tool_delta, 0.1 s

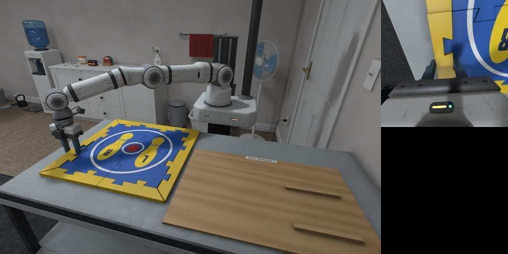R -490 476 727, 0 100 1, 96 0 -27, 43. Base. Camera 502, 0 45 89, 100 0 0

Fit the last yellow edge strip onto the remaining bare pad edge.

R500500499500499500515 B500500500
